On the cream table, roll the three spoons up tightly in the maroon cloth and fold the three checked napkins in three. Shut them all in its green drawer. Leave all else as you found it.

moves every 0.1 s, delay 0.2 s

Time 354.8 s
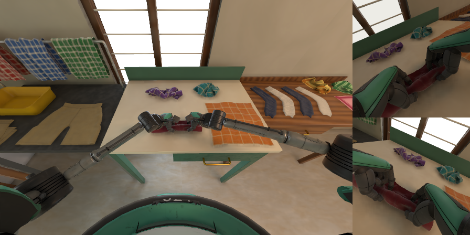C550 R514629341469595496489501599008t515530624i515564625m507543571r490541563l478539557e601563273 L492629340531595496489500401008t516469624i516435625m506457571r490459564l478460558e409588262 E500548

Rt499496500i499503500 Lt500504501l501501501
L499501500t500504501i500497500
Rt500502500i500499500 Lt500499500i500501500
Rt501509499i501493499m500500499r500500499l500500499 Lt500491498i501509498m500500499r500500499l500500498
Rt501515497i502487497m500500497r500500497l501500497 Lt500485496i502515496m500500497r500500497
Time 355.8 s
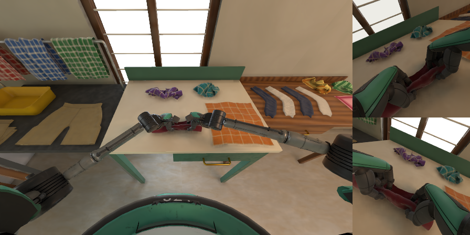C550 R514629341469595496490501599004t516534623i517561624m507544571r491540562l479539556e601563273 L492630340531595496489500401000t516462621i517444622m507457570r490459562l479461556e409588262 E500548

R500500500t500504499i500496499m500500497r499500497l500500498 L501501500i499497501r500499498l500499498
R500500500t500502500i500498500m500500497l500501498 Lt500501501i500500501r500499499l500499499
Rt500501500i500499500r500501499 Ll500500501
Rt499500500i499500500r500502500l500501500 Lm500500501r500500501
R500501500m499500502r500501502l500500502 Lm500500502r500500502
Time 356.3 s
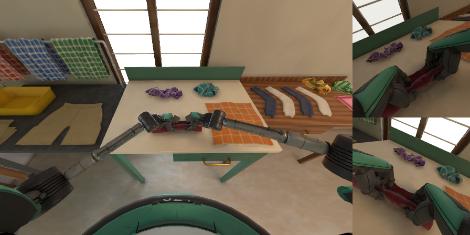C550 R514629341469595496490501599004t516534623i516561624m507544566r490540558l479539553e601563273 L492629340531595496489500401002t515465623i516440624m507456567r490459559l479460553e409588262 E500548

Ri500501500m499500503r500500503l500500503 Lm500500503l501500502
Rt500504499i501497499m500500504 L500501500r500500502
Rt501509498i502491498m500500501r500500501l501500501 Lt500502500i499498500m500500502r500500502
Rt501514496i502486496m500501498r500501498l501501498 Lt500504501i499497501m500500502r500500502l500500502
R500500500m500500497 Li499496501m499499503r500500502
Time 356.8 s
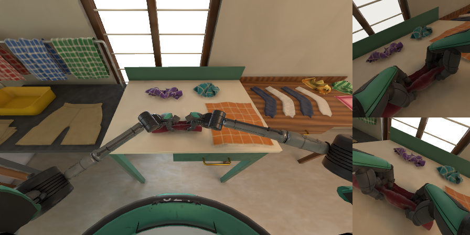C550 R514629341469595496489501599004t515534623i516562624m506544569r490541561l478540555e601563273 L492629340531595496489500401001t515465623i516441625m507457570r490459562l479460556e409588262 E500548

Rt501514495i502486495m500500497r500501497 Lt500499500i500501500m499500504r500501503l500501503
Rt501514495i502486495m500500497r500501497l500500498 Lt500491498i501509497m500500501r500501501l500501500
Lt501484495i502515495m500500497r500500497l500500498
Rt501513496m500501498l500501498 L499501500t501485495i502514495m500500497r500500497l501499497
Rl500501499 Lt501487495m500500497r500500497
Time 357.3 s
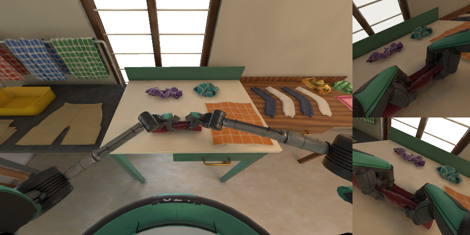C550 R514629341469595496490501599001t516536623i516561625m506544564r490542557l479541552e601563273 L492629340531595496489500401000t515464623i516444624m506457573r490460564l478461558e409588262 E500548

R500500500 Lm500500497r500500497l501499498
L500501500t501487496i502511496m500500497l500500498
Rt501514495 Lm500500497r500499497l500500498
Lm500500497r500499497l500500498
L500502500t501486495i502512495m500500497l500499498
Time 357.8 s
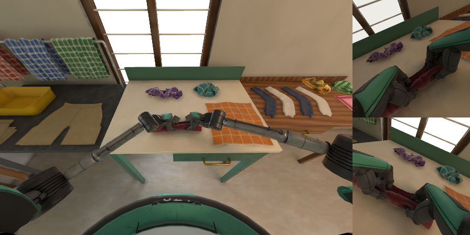C550 R514628341469595496489501599002t516536623i516561625m506545563r490543556l478542551e601563273 L492630340531595496489500401000t516462623i516446624m506456568r490459559l479460554e409588262 E500548

Lm500500497r500499498l500499498
L500501500
Rr499501499 Lm500499498r500499499l500499499
hold
hold
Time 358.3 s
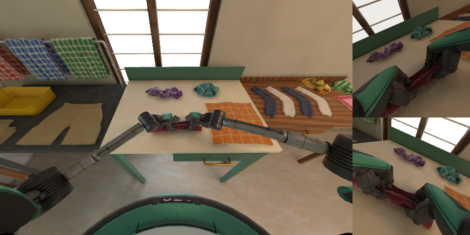C550 R514628341469595496489501599002t516536623i516561625m506545563r490543556l478542551e601563273 L492629340531595496489500401000t516462623i516446624m506456564r490458557l478459552e409588262 E500548

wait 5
R501496500501500500500 L500496500500499500500
R501491500 L500490500
R500486500501501500500 L500485501
R499484500 L499483500
R498483499 L498482499
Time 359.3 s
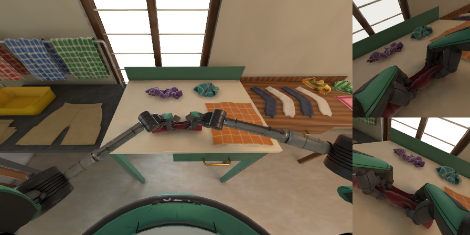C550 R514627341470595496489500599001t516536623i516560625m506545563r490543556l478542551e602562273 L492629340531595496489500401000t516462623i516446624m506455563r490457556l478458551e409588262 E500548

R496483498499500500500 L496480498499500500500
R492483496498500500500 L491480496497500500500
R487483494496500500500 L487481494496500500500
R484485493496500499500 L483484493496500500500
R482488492496500499500 L482487492496500500500
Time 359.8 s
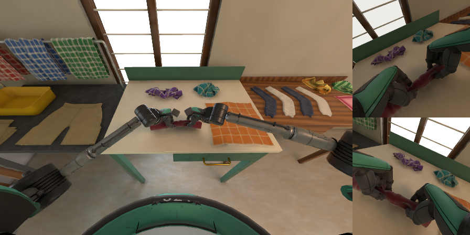C550 R513619340469595496490501600001t516536623i516560624m506545563r490543556l478542551e602560274 L490620339530595495489498401000t516462623i516446624m506455563r490457556l478458551e407586263 E500548

R482491491496500500500 L482490492495500500500
R483493492495500500500 L483493492495500500500
R483495492495500499500e489499511 L484494492495500500500
R483497492496500499500t500506498i501492497e488499511 L483495492495500500500
R483497492497500500500t499501500i500496499m500499502r500499502l501499502 L483495493496500500500
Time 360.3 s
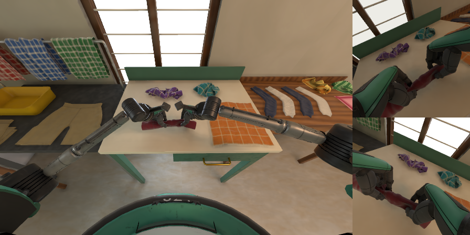C550 R504613336470595489490509599000t517538623i516560624m506545563r490543556l478542551e598560278 L482614335530595488490491401000t516462623i516446624m506455563r490457556l478458551e401582262 E500548

R484498492497500500500m500499504r500498503l501499503 L485496493497500500500
R486499493497500500500r500498504l501499503 L486498493497500500500
R488499494497500500500t500503499i501497499m500500503 L489499494497500500500
R493499497t500504499i500496499m500500501r500500501 L493500496
Rt500505499i500495499
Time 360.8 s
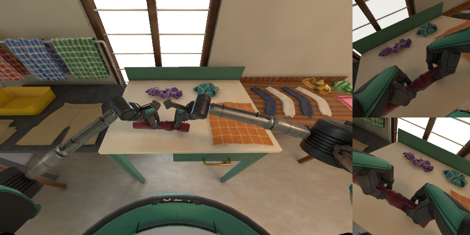C550 R496612332471594483490515598000t516539623i516556624m507544566r490542559l479541553e592561283 L474612331529594482490485402000t516461623i516446624m506455563r490457556l478458551e395579259 E500548

Rt500505499m500500499r500501499l500500499
Rt500507498i501493498
Rt501509497i502491497m500501498r500501498
Rt501511496i502490496l500501499
Rt501512496i502489496m500501498r500500498l500501498
